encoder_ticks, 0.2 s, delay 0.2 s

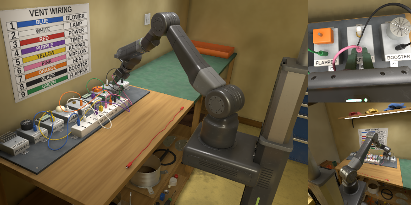R joints 22 63 55 22 32 -36, 765 -299 86, 56 -1 -83, -3 -100 0, 12. Torso joints 503. Base. Camera -54 988 695, 35 -83 -43, -90 -42 7
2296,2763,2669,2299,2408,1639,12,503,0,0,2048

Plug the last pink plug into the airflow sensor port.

2297,2764,2668,2300,2407,1635,0,503,0,0,2048
